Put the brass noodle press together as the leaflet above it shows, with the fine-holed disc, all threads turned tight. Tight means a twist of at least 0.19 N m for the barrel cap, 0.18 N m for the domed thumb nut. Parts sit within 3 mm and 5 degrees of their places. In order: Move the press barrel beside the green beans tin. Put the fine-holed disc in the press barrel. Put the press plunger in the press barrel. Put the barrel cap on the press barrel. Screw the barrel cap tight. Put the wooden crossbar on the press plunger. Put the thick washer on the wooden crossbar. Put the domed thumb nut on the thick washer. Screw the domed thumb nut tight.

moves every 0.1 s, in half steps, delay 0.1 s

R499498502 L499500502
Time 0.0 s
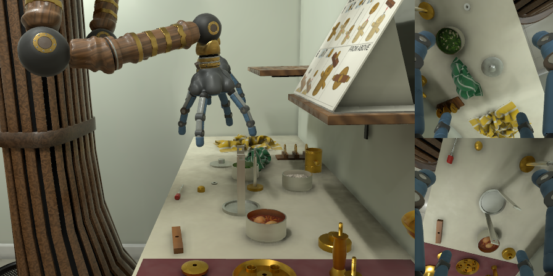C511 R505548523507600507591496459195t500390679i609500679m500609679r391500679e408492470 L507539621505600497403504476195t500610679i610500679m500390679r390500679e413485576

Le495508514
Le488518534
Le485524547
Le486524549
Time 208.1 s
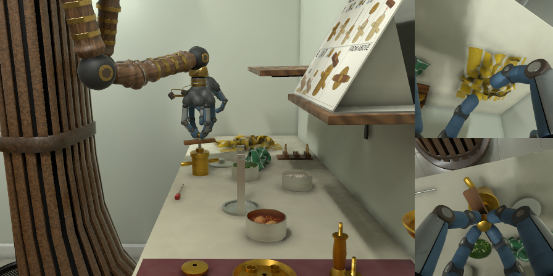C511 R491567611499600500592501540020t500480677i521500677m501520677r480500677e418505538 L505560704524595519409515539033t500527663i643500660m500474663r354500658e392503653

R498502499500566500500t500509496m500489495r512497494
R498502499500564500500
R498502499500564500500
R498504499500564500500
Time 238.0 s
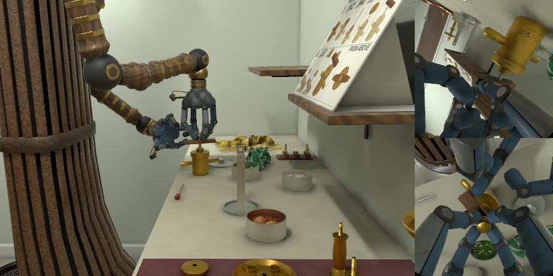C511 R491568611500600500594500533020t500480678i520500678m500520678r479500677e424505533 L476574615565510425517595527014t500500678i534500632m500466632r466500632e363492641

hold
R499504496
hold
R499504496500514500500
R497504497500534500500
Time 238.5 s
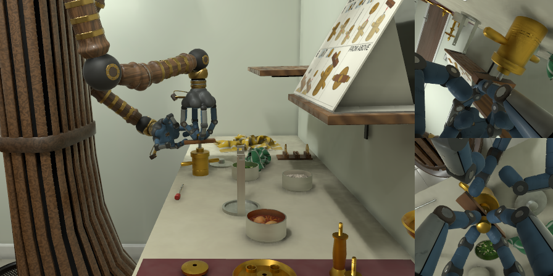C511 R491568611500600500595500530020t500480678i520500678m499520678r479499677e424505533 L476574615565510425517595527014t500500678i534500632m500466632r466500632e363492641

R498504499500550500500
R499504498500560500500
R499504496500566500500
R497506497500554500500
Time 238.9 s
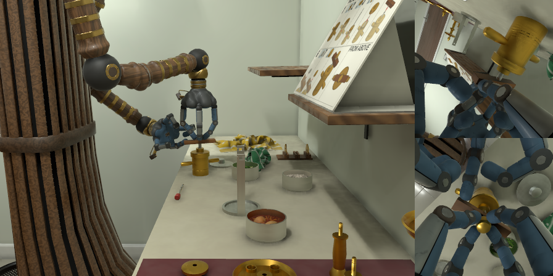C511 R491568611500600500600500490020t500480678i520500678m499520678r479499678e423505533 L476574615565510425517595527014t500500678i534500632m500466632r466500632e363492641

R498506499500526500500
Lt500500501
hold
hold
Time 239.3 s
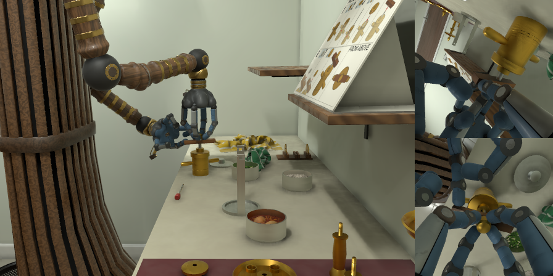C511 R491568611500600500596500472020t500480678i520500678m500520678r479499677e423505533 L476574615565510425517595527014t500500679i534500632m500466632r466500632e363492641

R498500499500490500500
R497502497500482500500 Lt500501500
hold
R498504499500496500500m500485492r513500494 Lt500503501
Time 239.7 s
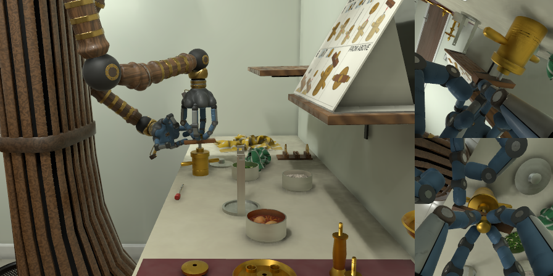C511 R491568611500600500598500480020t500480678i520500678m499520678r479499678e423505533 L476574615565510425517595527014t500500679i534500632m500466632r466500632e363492641

Lt500502500
Lt500501500
Rt500506497i491501495m500489494r510500495
R499500496500504500500t500502499i497500498m500496498r503500498
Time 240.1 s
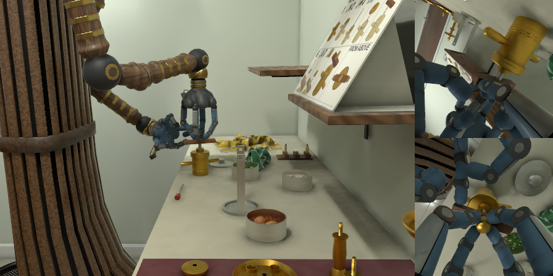C511 R491568611500600500598500480020t500480678i520500677m499520678r479499678e423505533 L476574615565510425517595527016t500501679i534500632m500466632r466500632e363492641

R499498496500506500500t500499500i501500500m500501500r499500500 Lt500499500
R497496497500500500500t500499500i501500500m500501500r499500500
R497494497500490500500t500498500i501500500m500502500r498500500
R497494497502470499500t500498500i502500500m500502500r498500500
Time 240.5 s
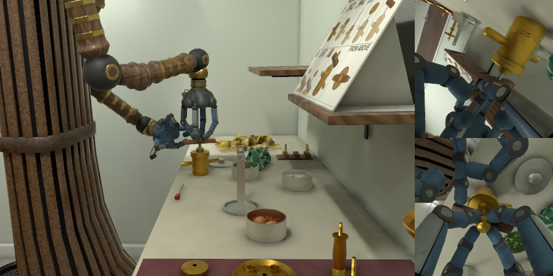C511 R491568611500600500598500479024t500478678i522500678m499522678r477499678e423505533 L476574615565510425517595527015t500500679i534500632m500466632r466500632e363492641

R498496499502450499500t500496500i504500500m500504500r496500500
R499498498500438500500m500503500r497500500
R499500498500434500500i502500500
R498500499500432500500t500499500i502500500m500502500r499500500
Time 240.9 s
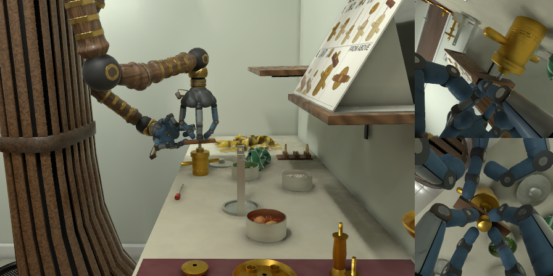C511 R491568611499600500598500518031t500474678i525500678m499525678r474499678e424505532 L476574615565510425517595527015t500500679i534500632m500466632r466500632e363492641

R498498499500436500500t500498501m501502501r498501501
R499498498500460500500i502500501m501502501
Rm501502501
Rt500499500
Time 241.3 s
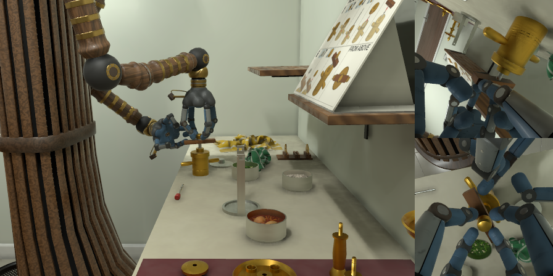C511 R491568611499600500585501553035t500473679i527500678m500527679r473500679e424505532 L476574615565510425517595527015t500500679i534500632m500466632r466500632e363492641

Rm500501500
Rt500503500i497500500m500497500r503500500
R498498499500496500500t500509500i492500500m500491500r508500500
R498498499500492500500t500505500i496500500m500496500r504500500
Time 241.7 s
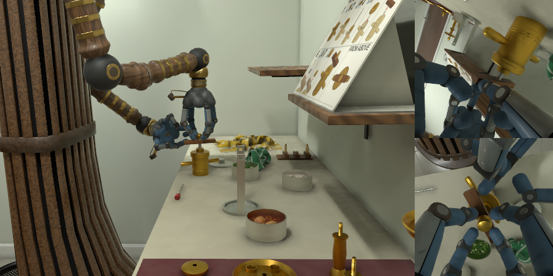C511 R491568611499600500584501554030t500475679i525500679m500525679r475500679e424505532 L476574615565510425517595527015t500500679i534500632m500466632r466500632e363492641

R498498499500498500500t500505497i492500496m500491496r508500496
R498500499500510500500t500510495i484500492m500484492r516500492
R498502499499528498500t500515491i477500487m500476486r522500487
R498502499499544498500
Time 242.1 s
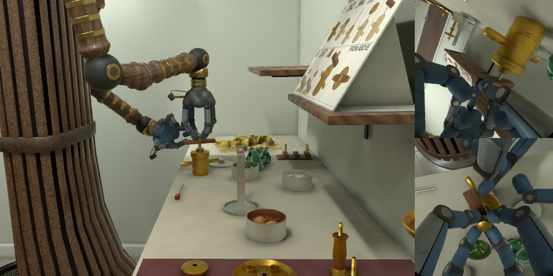C511 R491568611499600500588501547020t500480677i520499677m500520678r481501677e424505532 L476574615565510425517595527015t500500679i534500632m500466632r466500632e363492641

R498502499502546499500i479502488r520499489
R498504499502542499500t500513493m498479488r520497489
R498504499500540500500i479504488
R499504498500538500500i479505488r519496489
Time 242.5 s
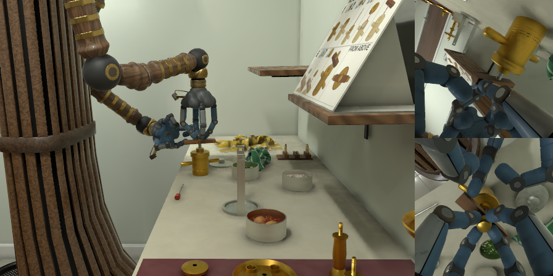C511 R491568611500600500599500515020t500481677i520497677m502520678r481502677e423505532 L476574615565510425517595528015t500500679i534500632m500466632r466500632e363492641

R499502498500538500500
R498502499500540500500i479506488m497479488r520495489
R498504499500540500500
R498504499500538500500i479507488m496479488r520493489
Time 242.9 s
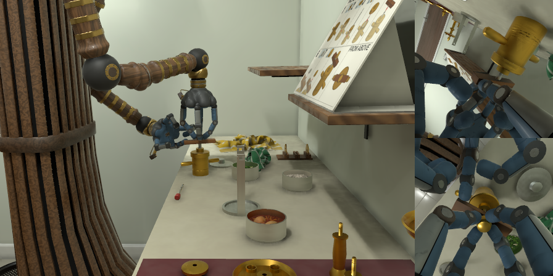C511 R491568611500600500599500486020t500481677i520497677m502520678r481503677e423505532 L476574615565510425517595528015t500500679i534500632m500466632r466500632e363492641

R498502499500524500500
hold
Ri479509488m495479488r520492488
hold
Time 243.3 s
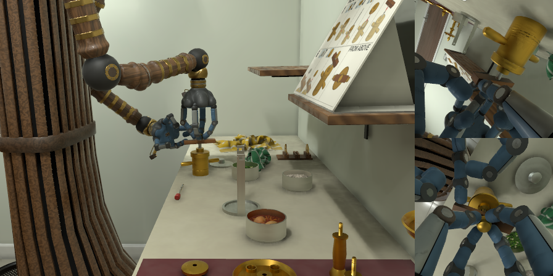C511 R491568611500600500597500476019t500481677i520497677m502520678r481503677e423505532 L476574615565510425517595528015t500500679i534500632m500466632r466500632e363492641

R499504498500504500500i479510488m494479488r520491488
R499502498500524500500
R498502499500542500500i479511488r520490488 Lt500500499
R498504499500544500500
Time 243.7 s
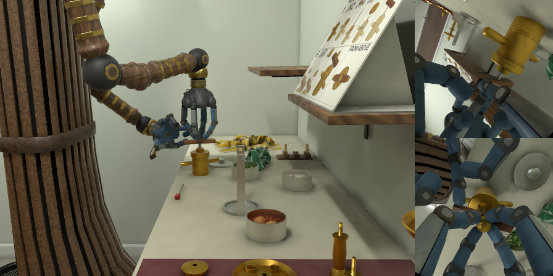C511 R491568611500600500592500461019t500481677i520497677m502520678r480502677e423505532 L476574616565511425517595528015t500500679i534500632m500466632r466500632e363492641

R498502499502538499500
R499502498502536499500i480512488m493479488r521489488 Lt500498499
R499504498500534500500 Lt500500501
R499504498500522500500
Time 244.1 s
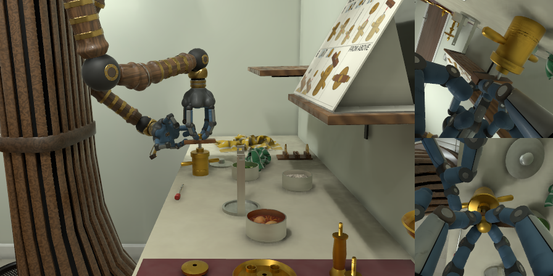C511 R491568611500600500579500438020t500481677i519497677m503520678r480495677e423506532 L476574616565511425517595528015t500500678i534500632m500466632r466500632e363492641

R498502499i481513489m491478487r521498488 Lt500499500
hold
Rt500511494m490478487r522499487
R499500498500498500500
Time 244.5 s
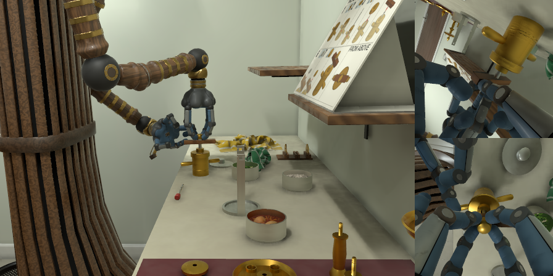C511 R491568611500600500577500436020t500482677i518504677m502521678r480496677e423506532 L476574616565511425517595528014t500500679i534500632m500466632r466500632e363492641

R498500499500486500500i483504490m490478487r522500487
R498502501500472500500i483499491r522501487
R499502502500466500500
R498502501502464499500i485496491r522504487
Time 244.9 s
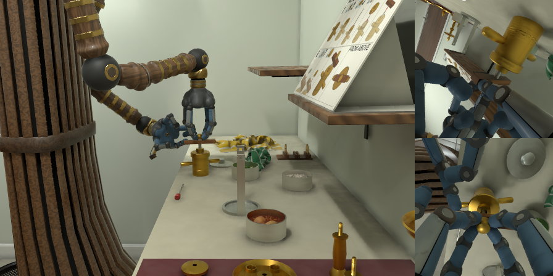C511 R491568611500600500587500451020t500481677i516507676m498520678r480494677e423505532 L476574616565511425517595528014t500500679i534500632m500466632r466500632e363492641

R498500501502464499500i485495492m494477487r522507488
R498500501500466500500i486493492r522509487
R498500501500480500500i487492492m497478487r522511487
Ri487490493m498478487r523513487
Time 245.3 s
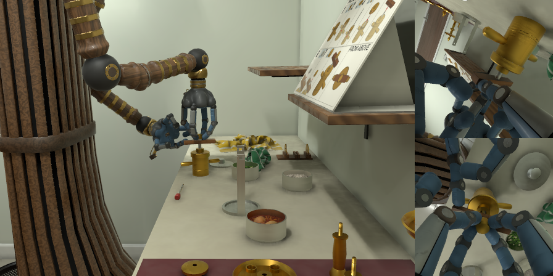C511 R491568611500600500596500471019t500481677i516507676m496520678r480492677e423505532 L476574615565510425517595527014t500500679i534500632m500466632r466500632e363492641

Rt500509495i490489495m498481489r520514489 Lt500501500
Rt500511494i488488493m498479488r522515487
R499502496500498500500t500512493i486488492m498478487r523515486
Rt500510495i488494493m498482490r520510489
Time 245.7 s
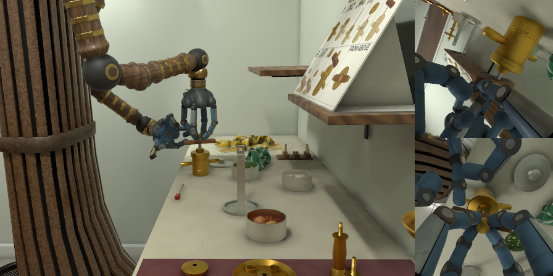C511 R491568611500600500596500472019t500481677i517505677m498520678r479494678e423505532 L476574615565510425517595527015t500500679i534500632m500466632r466500632e363492641

Rt500504498i495497498m498493497r507504497
R498502499t500499500i500501500m499500500r500499500
Rt500499500i501500500m499501500r499500500
Rt500498500i502500500m499502500r498500500
Rt500498500i502499500m499502500r498501500
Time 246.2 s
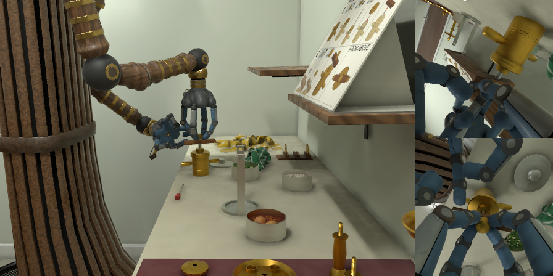C511 R491568611500600500596500472024t500479678i518507677m498522678r477493678e423505532 L476574615565510425517595527015t500500679i534500632m500466632r466500632e363492641

Rt500495500i507499500m500505500r495501500
Rt500494500i508496501m501507500r494504500
Rt500495501i508496502m502508501r494505501
R499498498t500497501i505496502m502507501r497505501
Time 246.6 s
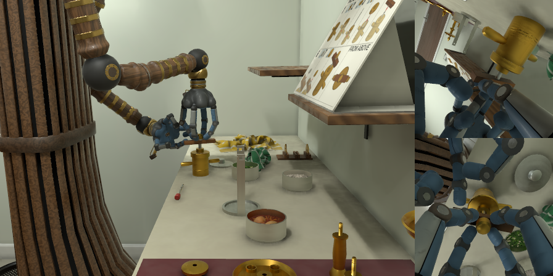C511 R491569611500600500596500472034t500473678i526503678m499527678r472497678e423506532 L476574615565510425517595527015t500500679i534500632m500466632r466500632e363492641

Ri503497501m502506502
hold
Rt500499500m501503501
Rm501502501
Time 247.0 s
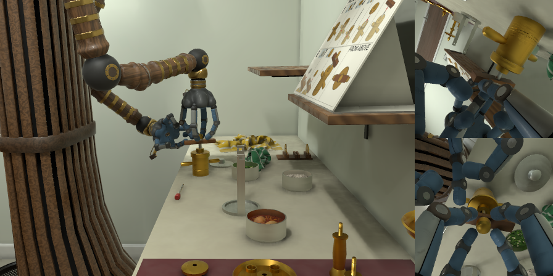C511 R491568611500600500596500472039t500472679i528500679m500530678r471499679e423505532 L476574615565510425517595527015t500500679i534500632m500466632r466500632e363492641

R498496499
R498486499m501501501
R498474499m500499500
R499466498m499497500
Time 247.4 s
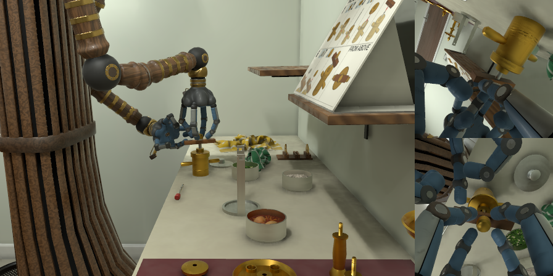C511 R491565611500600500596500472041t500471679i529500679m501532679r471499679e423505532 L476574615565510425517595527015t500500679i534500632m500466632r466500632e363492641

R499468498
R498478499
hold
hold
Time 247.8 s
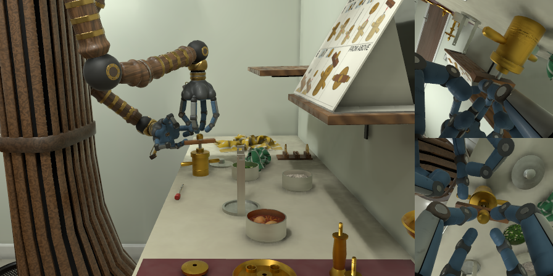C511 R491561611500600500596500472038t500471679i529500679m500529679r471500679e424505533 L476574615565510425517595527015t500500679i534500632m500466632r466500632e363492641

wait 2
L499498496
L500498492
L501500489
L501500489
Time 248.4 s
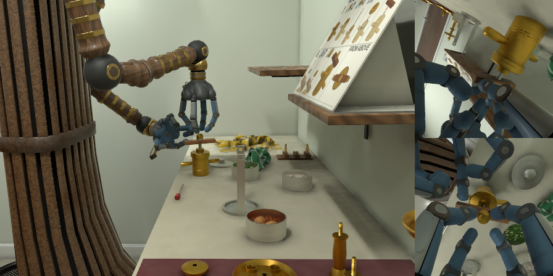C511 R491561611500600500596500472038t500471679i529500679m500529679r471500679e424505533 L477574614565510425517595527015t500500679i534500632m500466632r466500632e363492641

L502498491
L500498492
Lt500499500
L499500496
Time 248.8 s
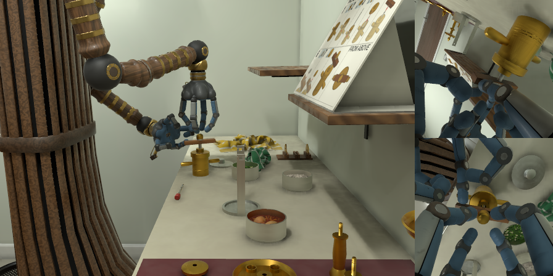C511 R491561611500600500596500472038t500471679i529500679m500529679r471500679e424505533 L477574613565510425517595527015t500500679i534500632m500466632r466500632e363492641

hold
hold
hold
R498494494502500499500t500494500i506500500m500506500r495500500 L496498501t500501500
R498488486501500498500t500489500i512500500m500511500r489500500 L496496507
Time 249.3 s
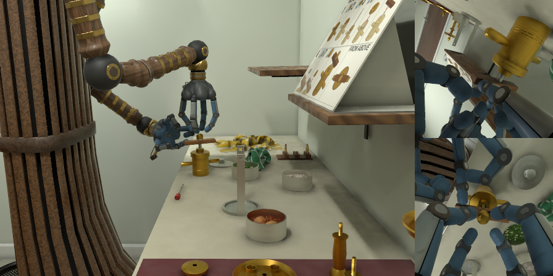C511 R491561611500600500596500472038t500471679i529500679m500529679r471500679e424505532 L477574613565510425517595527014t500499678i534500632m500466632r466500632e363492641

R500482469503500495500t500485500i515500500m500515500r485501500 L496494524502500501500
R500478452504500491500 L500490539505500505500
R496482429507500488500 L507486558511500510500
R491488409509500485500r497500500 L517480572516500512500e486486541
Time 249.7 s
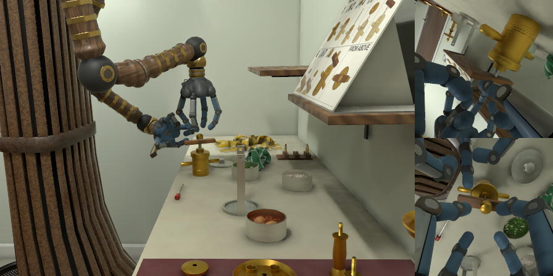C511 R492557603505600503596496472068t500456679i543500679m500543679r457500679e416508524 L477573619564514425514594530015t500500678i534500632m500466632r466500632e362491644

R487496396509500485500 L528474584521500515500
R484506391506502484500 L538470591523500519500
R481514387506502484500 L549468593523498519500
R481516389507500486500 L553468592522498519500e518494559
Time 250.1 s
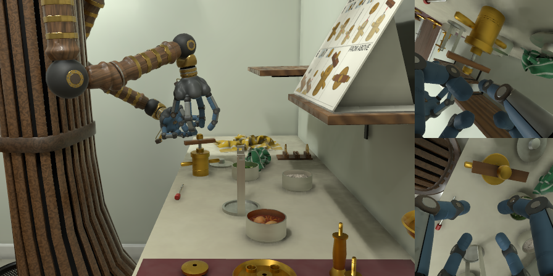C511 R489557581516598509595487471070t500455679i544500679m500545679r455500679e397508506 L484568639561534428502589545015t500500678i534500632m500466632r466500632e361489655

R484514401505500486500e419482428 L553470592522500519500e525496566
R486510417505500488500 L552470588523500519500e530500560
R490508439504500491500 L547472579521498517500e530500552
R493504458 L539476568518498514500
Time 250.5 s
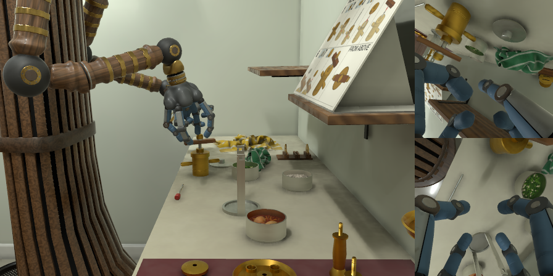C511 R486559561525596514593480471070t500455679i544500679m500545679r455500679e381504493 L496562659554554435490580559015t500500678i534500632m500466632r466500632e368489669

R497502480501500498500 L525484549513498509500
R498500494 L514490529508498506500
L505494513505498503500
L501498502
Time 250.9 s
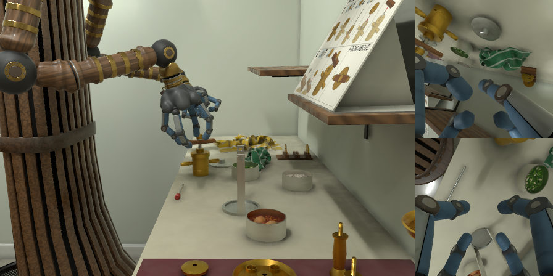C511 R486560557527595515593478471070t500455679i544500679m500545679r455500679e379503492 L501560669550563440484575565015t500500678i534500632m500466632r466500632e372489674

hold
hold
hold
hold
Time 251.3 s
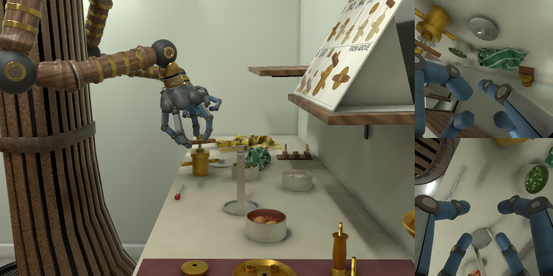C511 R486560557527595515593478470070t500455679i544500679m500545679r455500679e379504492 L501560670551563441484574565015t500500678i534500632m500466632r466500632e372489674

hold
hold
hold
hold
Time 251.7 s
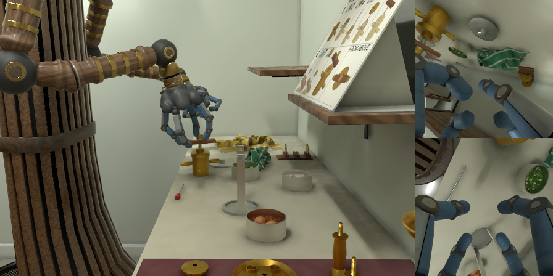C511 R486560557527595515593478470070t500455679i544500679m500545679r455500679e379504492 L501560670551563441484574565015t500500678i534500632m500466632r466500632e372489674

hold
hold
hold
hold
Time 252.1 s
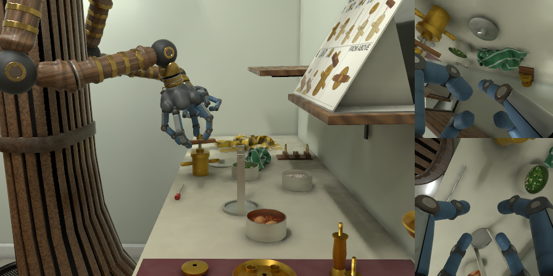C511 R486560557527595515593478470070t500455679i544500679m500545679r455500679e379504492 L501560670551563441484574565015t500500678i534500632m500466632r466500632e372489674

done
